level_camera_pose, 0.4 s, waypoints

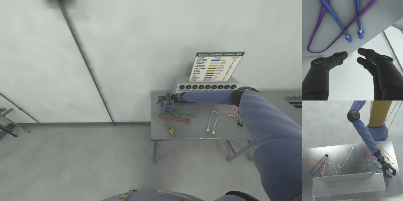R 123 820 915, -50 60 62, -86 -26 -44, 27, tips 0 -26 177, 15 24 178, -15 24 178. Base. Camera 1747, 0 69 73, 100 0 0
R531705479450560562414474456027t500500500i500500500m500500500 B500500500

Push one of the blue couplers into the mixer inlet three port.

R531714479451565558414475455022t500501500i500498500 B501499500
